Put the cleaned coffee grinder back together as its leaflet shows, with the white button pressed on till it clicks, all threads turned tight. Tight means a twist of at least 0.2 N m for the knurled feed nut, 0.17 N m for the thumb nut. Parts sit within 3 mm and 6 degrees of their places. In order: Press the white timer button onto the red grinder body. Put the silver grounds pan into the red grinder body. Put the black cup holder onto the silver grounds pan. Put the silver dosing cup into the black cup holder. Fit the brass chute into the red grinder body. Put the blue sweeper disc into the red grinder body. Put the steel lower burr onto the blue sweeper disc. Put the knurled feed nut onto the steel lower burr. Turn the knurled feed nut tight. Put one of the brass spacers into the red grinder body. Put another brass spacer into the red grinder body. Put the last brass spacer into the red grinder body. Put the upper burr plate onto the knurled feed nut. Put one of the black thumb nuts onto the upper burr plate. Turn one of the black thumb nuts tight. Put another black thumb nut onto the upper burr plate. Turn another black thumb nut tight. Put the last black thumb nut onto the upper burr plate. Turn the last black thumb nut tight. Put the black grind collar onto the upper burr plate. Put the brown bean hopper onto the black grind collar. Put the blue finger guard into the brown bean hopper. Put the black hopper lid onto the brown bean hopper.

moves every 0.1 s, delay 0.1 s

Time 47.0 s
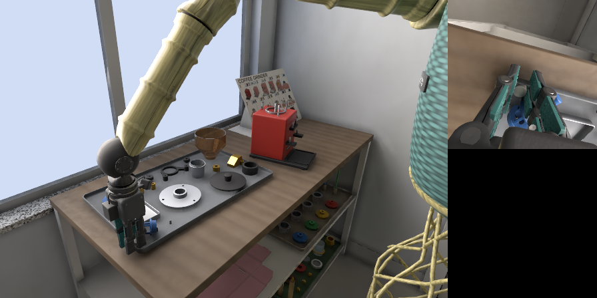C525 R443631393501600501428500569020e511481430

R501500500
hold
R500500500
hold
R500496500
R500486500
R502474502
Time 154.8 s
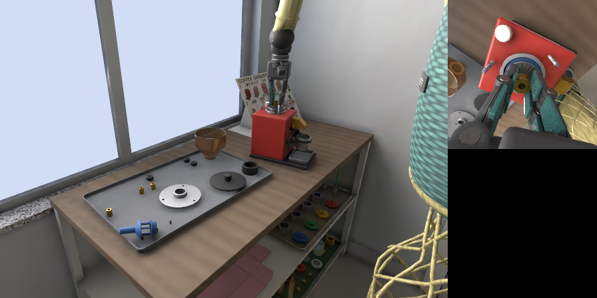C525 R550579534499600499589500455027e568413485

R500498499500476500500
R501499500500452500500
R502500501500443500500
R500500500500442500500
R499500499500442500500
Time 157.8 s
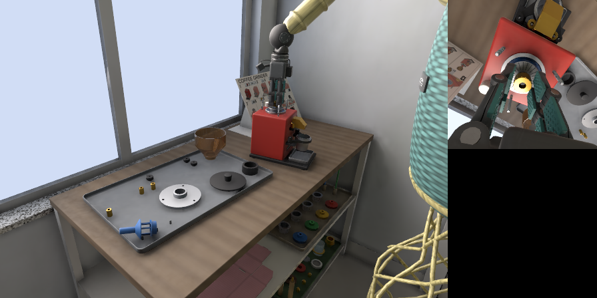C525 R550578534500600500466500406031e639440534

hold
hold
R500500500500507500500
R500500500500527500500
R500500500501546500500e483483490
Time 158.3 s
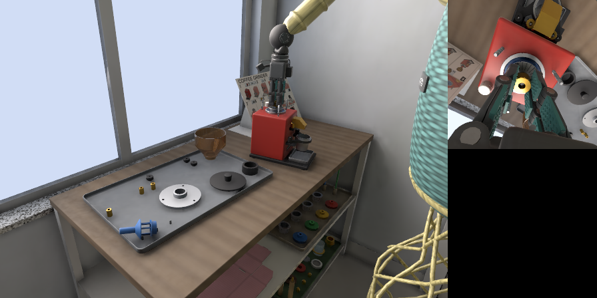C525 R550579533500600499462499408022e638439534

R500500500501554500500
R500500500500556500500
R500500500500557499500
R500500500501558499500
R500499500501558499500e466477478
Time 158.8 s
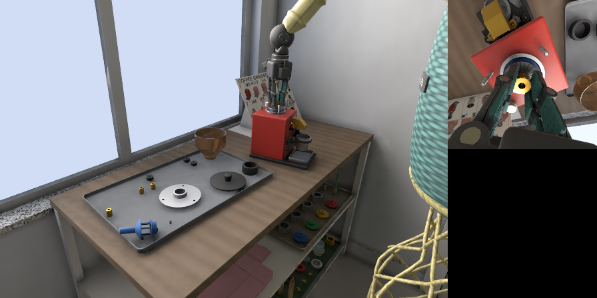C525 R550579533500600499402499481022e626428527

R500499500501558499500
R501499500500558499500
R500499500500558499500
R500499500501558498500
R500499500501559498500
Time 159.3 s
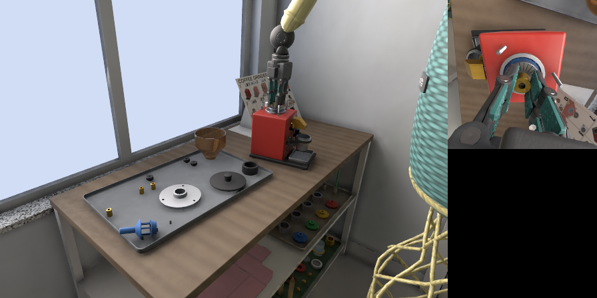C525 R550579533499600499439500580022e608417514

R500499500500559499500
R500499500500558499500
R500499500500558499500
R500499500500558499500
R500499500500558499500
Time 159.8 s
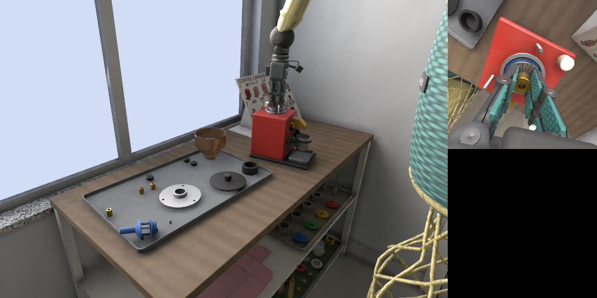C525 R550579533499600500546501589022e590412501

R500498500500558499500
R500498500500558499500
R500498500500559499500
R500498500500559499500
R500498500500555499510
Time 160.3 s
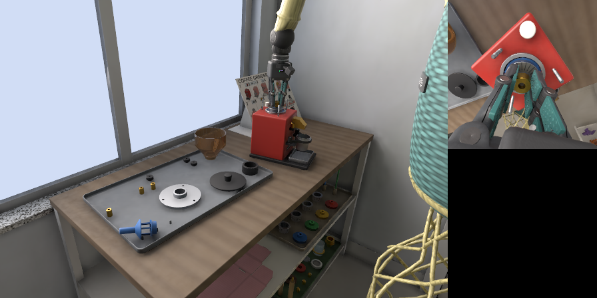C525 R550579533499600499600501498022e575412490

R500498500500535499509
R500499499500513499500
hold
R501500500500497499500
R500500500500477500500
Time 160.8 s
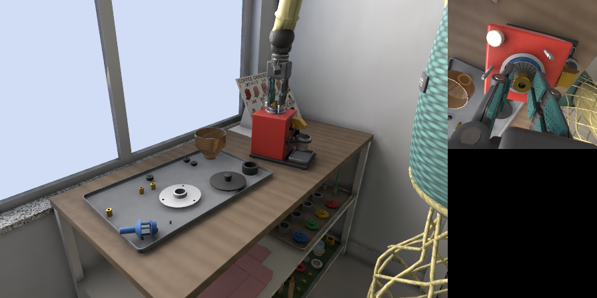C525 R550579533500600499584500446031e567413483

R499500499500454500500
R501500499500443500500
R501500500500442500500
R500499500500442500500
R499499499500442500500
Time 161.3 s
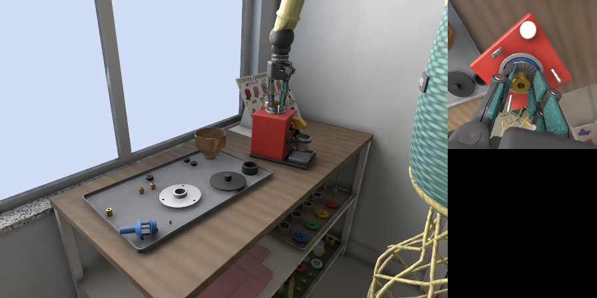C525 R550579534500600500597500523031e577412492

R499500499500442501500
R501500500499442501500
R501500500499442500500
R500500500500442500500
R499500499500442500500e532508523
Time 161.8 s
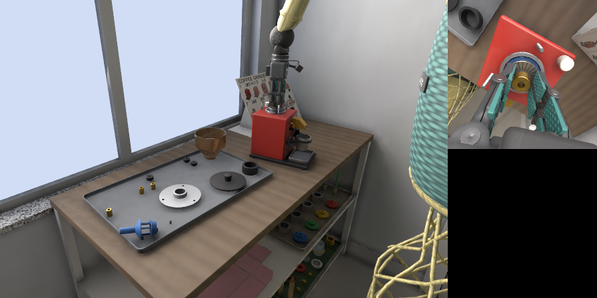C525 R550579534500600499521501598031e593413504

R500499499500442500500
R500499500500443501500
R500500499500443501500
R500501499500442500500
R500500499500442500500
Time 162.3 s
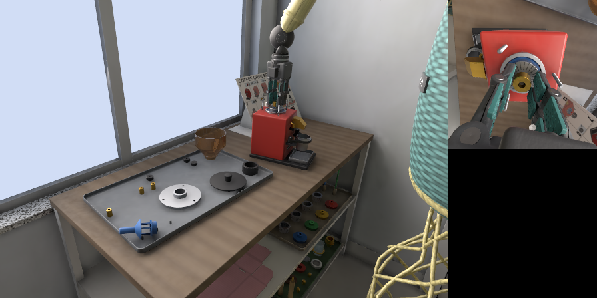C525 R550579533500600500422500562031e611419517

R500500500500442500500e537524525
R500500500500442500500
R500500499500443500500
R499500499500444500500e528524517
R499499499500446500500
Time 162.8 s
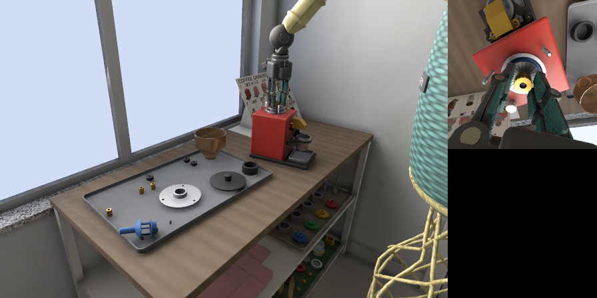C525 R550579534500600500410500457031e630431529

R500499499499447500500
R500500499499461500500e515516509
R500501499500483500500
hold
hold
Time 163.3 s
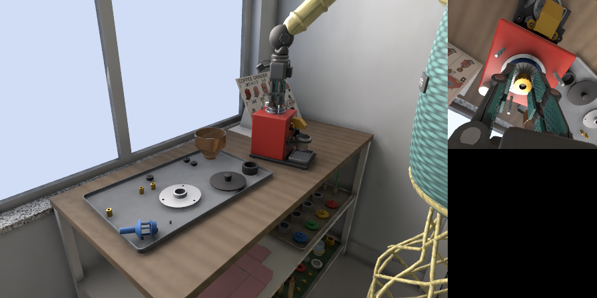C525 R550579534500600500465500406031e639440534

hold
hold
R500499500500500500483
hold
hold
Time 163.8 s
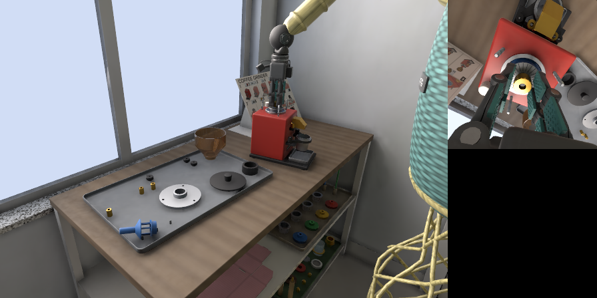C525 R550579534500600500465500406029e639440534

hold
R500499500500505500500
R500499500500525500500e492492496
R500499500501544500500
R500499500501553500500e478479487
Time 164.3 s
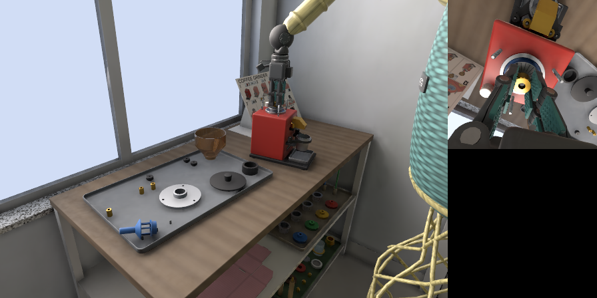C525 R550579533500600499451499413022e638439534

R500499500500556500500
R500499500501556500500
R500499500501556499500e469476481
R500499500501556499500
R500499500501557499500
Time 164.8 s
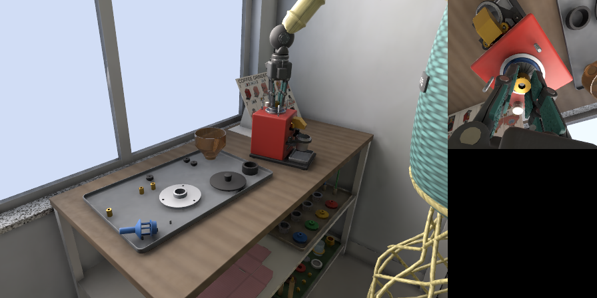C525 R550579533500600499401499488022e625427526

R500499500500558499500
R500499500500559499500
R501499500501559499500
R500499500501558498500
R500499500500558498500
